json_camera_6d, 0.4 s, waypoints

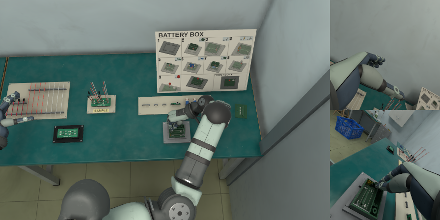R 29 76 1309, -22 59 78, -98 -13 -18, 0, tips 13 34 105, 14 43 106, 6 37 56, -8 35 50. L -457 -11 976, 80 -51 33, 58 79 -20, 81, tips 13 10 103, 18 -89 104, 3 -89 105, -11 -90 102. Base. Camera 1279, 0 -40 -92
{"right": {"position": [0.029, 0.076, 1.309], "rotation": [0.005, 0.800, -0.599, -0.976, -0.128, -0.179], "gripper": 0.000, "thumb": [0.013, 0.034, 0.105], "index": [0.014, 0.043, 0.106], "middle": [0.006, 0.037, 0.056], "ring": [-0.008, 0.035, 0.050]}, "left": {"position": [-0.457, -0.011, 0.976], "rotation": [0.158, -0.346, -0.925, 0.580, 0.790, -0.197], "gripper": 0.081, "thumb": [0.013, 0.010, 0.103], "index": [0.018, -0.089, 0.104], "middle": [0.003, -0.089, 0.105], "ring": [-0.011, -0.090, 0.102]}, "base": [0.000, 0.000, 0.000]}

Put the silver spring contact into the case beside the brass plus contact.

{"right": {"position": [0.029, 0.077, 1.311], "rotation": [-0.052, 0.786, -0.616, -0.978, -0.163, -0.126], "gripper": 0.000, "thumb": [0.015, 0.044, 0.103], "index": [0.014, 0.039, 0.104], "middle": [0.006, 0.037, 0.056], "ring": [-0.008, 0.035, 0.050]}, "left": {"position": [-0.457, -0.011, 0.976], "rotation": [0.158, -0.345, -0.925, 0.581, 0.790, -0.196], "gripper": 0.081, "thumb": [0.013, 0.010, 0.103], "index": [0.018, -0.089, 0.104], "middle": [0.003, -0.089, 0.105], "ring": [-0.011, -0.090, 0.102]}, "base": [0.000, 0.000, 0.000]}
